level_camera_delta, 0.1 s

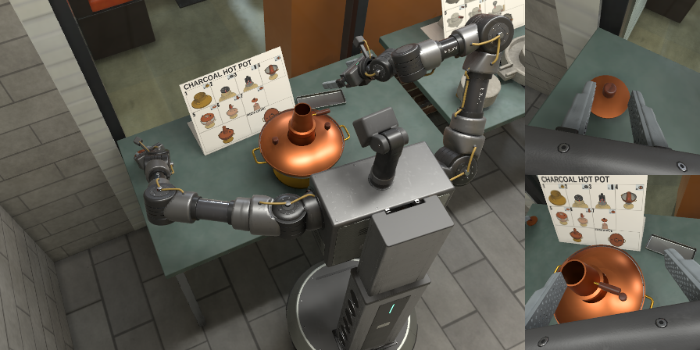R 188 1165 1150, -55 66 50, 67 0 74, 110. L -527 1556 1157, -51 59 63, 78 0 63, 38. Base. Camera 1623, -4 83 55, 100 4 0

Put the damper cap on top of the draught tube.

R500500500 L499499501 B500500500
